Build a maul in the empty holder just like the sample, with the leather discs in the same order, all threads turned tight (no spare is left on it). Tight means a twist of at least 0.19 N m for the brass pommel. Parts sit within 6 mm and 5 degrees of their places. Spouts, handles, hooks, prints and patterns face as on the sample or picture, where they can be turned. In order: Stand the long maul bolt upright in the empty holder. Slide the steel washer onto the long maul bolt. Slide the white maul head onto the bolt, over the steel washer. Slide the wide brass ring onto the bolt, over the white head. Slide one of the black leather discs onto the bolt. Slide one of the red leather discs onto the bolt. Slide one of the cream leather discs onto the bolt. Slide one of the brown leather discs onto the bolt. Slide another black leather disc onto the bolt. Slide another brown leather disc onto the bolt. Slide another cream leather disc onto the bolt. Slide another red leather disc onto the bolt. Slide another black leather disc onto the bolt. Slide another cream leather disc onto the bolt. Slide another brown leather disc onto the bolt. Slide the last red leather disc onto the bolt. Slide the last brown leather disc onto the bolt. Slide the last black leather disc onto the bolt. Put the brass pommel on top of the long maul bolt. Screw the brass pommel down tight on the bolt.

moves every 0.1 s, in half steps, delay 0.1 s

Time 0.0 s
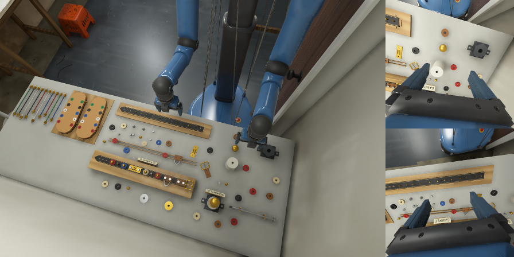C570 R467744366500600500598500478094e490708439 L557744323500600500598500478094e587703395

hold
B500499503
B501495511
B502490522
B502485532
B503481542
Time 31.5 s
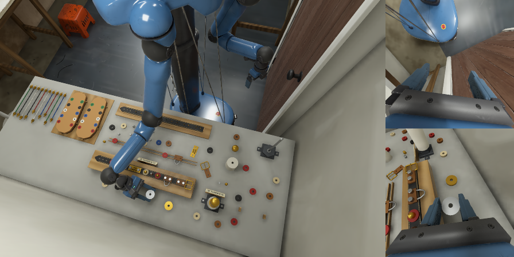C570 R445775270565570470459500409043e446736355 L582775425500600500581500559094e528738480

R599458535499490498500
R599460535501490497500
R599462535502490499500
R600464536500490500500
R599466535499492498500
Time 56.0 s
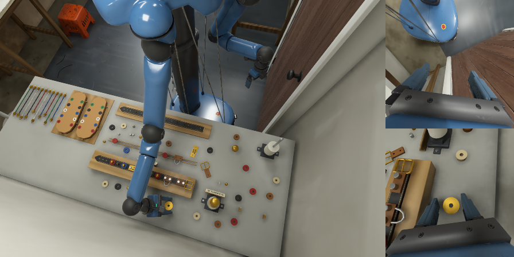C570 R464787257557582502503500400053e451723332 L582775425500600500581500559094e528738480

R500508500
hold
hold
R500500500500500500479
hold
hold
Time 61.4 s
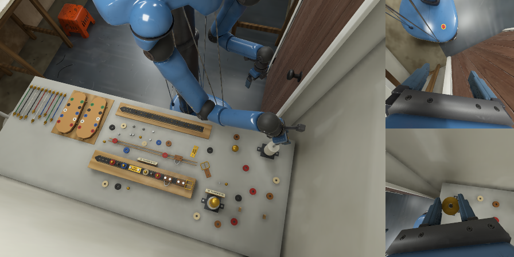C570 R597731326557582502504500400040e510730360 L582775425500600500581500559094e528738480

R498546501
R498566501
R500580500
R500586500
R498584501
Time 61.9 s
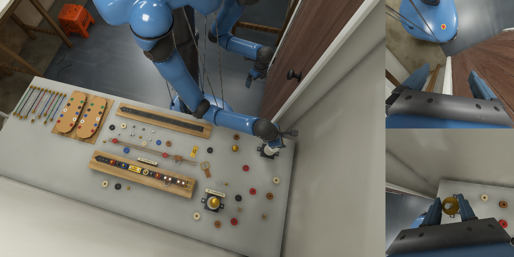C570 R597748326558582502504500400040e504734364 L582775425500600500581500559094e528738480

R498574501
R498552501
R500530500
R500516500
R500508500500500500511
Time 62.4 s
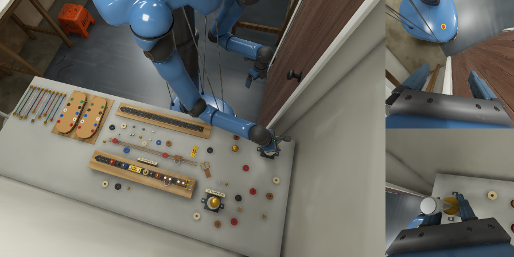C570 R597763326558582502504500400040e499737368 L582775425500600500581500559094e528738480

hold
hold
hold
hold
hold
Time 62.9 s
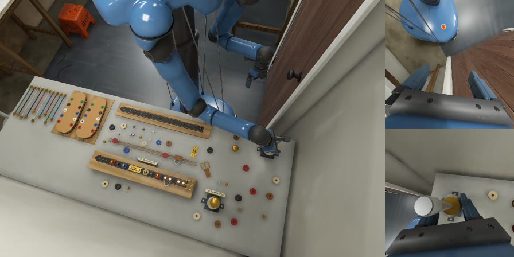C570 R597764326558582502504500400051e499737368 L582775425500600500581500559094e528738480

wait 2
R487496502
R471490500500500500493
R452482497500502500500
R436480486501506502500
R430492460501512502500
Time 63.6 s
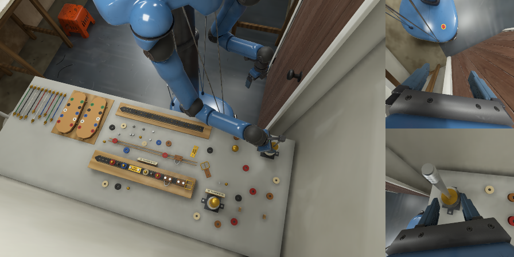C570 R589761325558582501503500400051e495739369 L582775425500600500581500559094e528738480

R433510430500520500500
R442524412500522500500
R450530406501522502500
R451532404501522502500
R450534404500522500500
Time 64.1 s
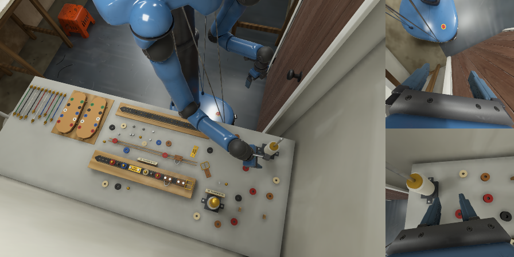C570 R573766304557582491484500401044e489740366 L582775425500600500581500559094e528738480

R448530405498522501500
R446526406498522501500
R446526406500522500500
R449526407500522500500
R455532415498522501500
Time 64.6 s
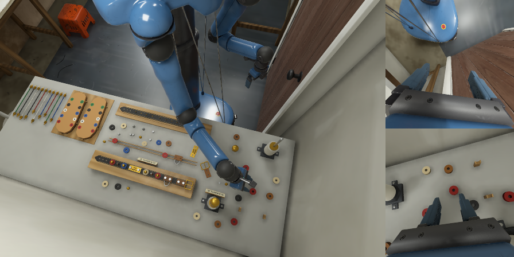C570 R559774277554582480464501407044e487738358 L582775425500600500581500559094e528738480

R464538429498518501500
R477536458498512501500
R490528485
R499516498500502500500
R500504500500502500500
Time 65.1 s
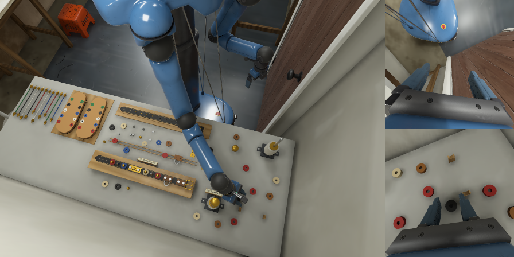C570 R552783264551582474454500411044e486735351 L582775425500600500581500559094e528738480

hold
hold
hold
R501512502
R499522503
R499526503
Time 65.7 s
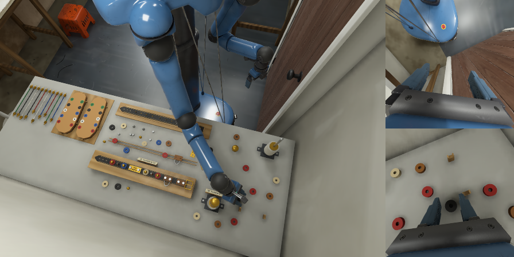C570 R552784264551582473453500412044e486735351 L582775425500600500581500559094e528738480

R499524503
R501516502
hold
R500500500
R500500500
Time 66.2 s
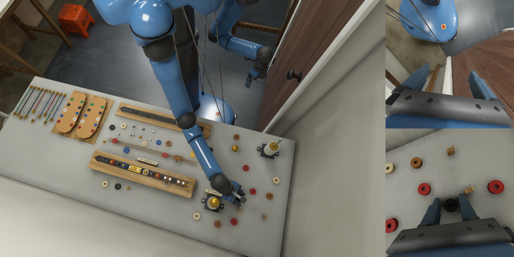C570 R552789265551582473453500412044e486735351 L582775425500600500581500559094e528738480

R500500500500500500479
hold
hold
hold
hold
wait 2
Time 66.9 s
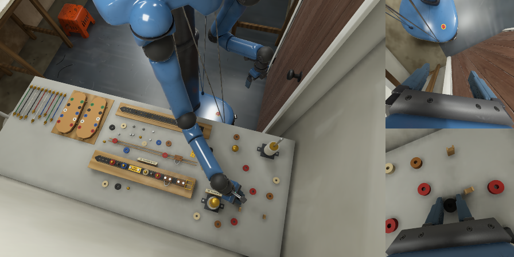C570 R552789265550582473453500412032e486735351 L582775425500600500581500559094e528738480

hold
R500486500
R502470504500498500500
R513450518500492500500
R525432534500486500500
R539426552500484500500
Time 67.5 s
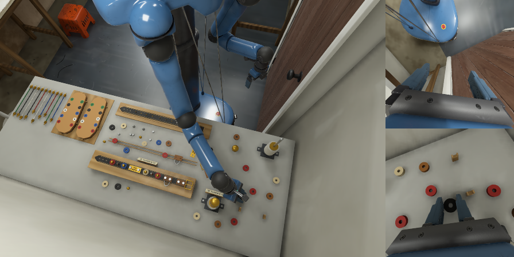C570 R554781267552582475457500410032e486736352 L582775425500600500581500559094e528738480

R549428565500484500500
R554432571500482500500
R556436571502482499500
R557436572502482499500
R555436573500482500500
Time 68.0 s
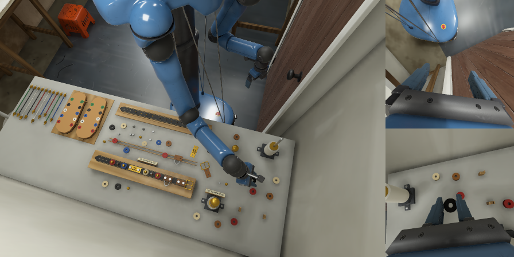C570 R567762286555582484472500404032e490737357 L582775425500600500581500559094e528738480

R554434571500482500500
R554432571502484499500
R554430570502484499500
R551430569500484500500
R550428567500484500500
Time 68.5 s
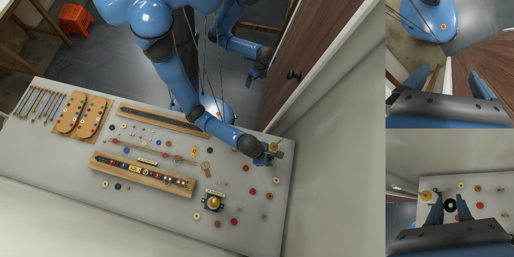C570 R582743306557582492487500401032e498735359 L582775425500600500581500559094e528738480

R549428565502484499500
R548432563502484499500
R543442557500486500500
R534470543500490500500
R523500529500492500500
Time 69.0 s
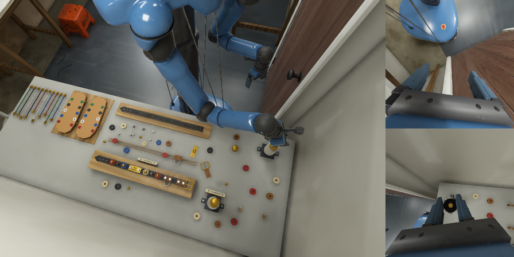C570 R594726323557582500501500400032e510729358 L582775425500600500581500559094e528738480

R511518514
R502522504501498497500
R498514501
R498504501500500500500
R500500500
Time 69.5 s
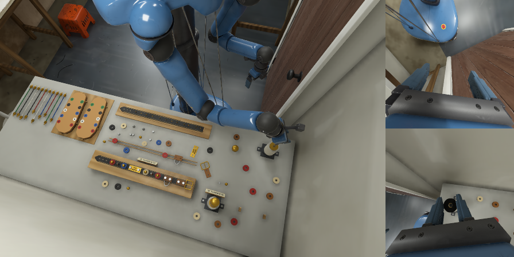C570 R596730326558581502504500400032e510730360 L582775425500600500581500559094e528738480

hold
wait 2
R500500500
R500502500
R501504502
R501508502
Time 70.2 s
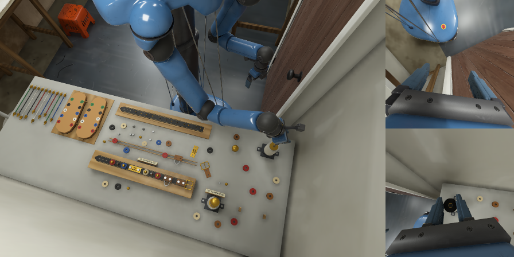C570 R596730325558582502504500400032e510730360 L582775425500600500581500559094e528738480

R500514500
R500524500
R500542500
R500562500
R498578501
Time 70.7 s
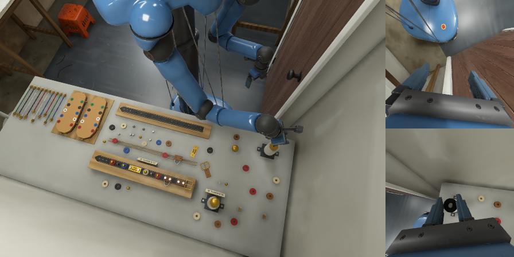C570 R597736326558582502504500400032e507732362 L582775425500600500581500559094e528738480

R500582500
R500578500500500500500
R498570501
R500550500
R500530500
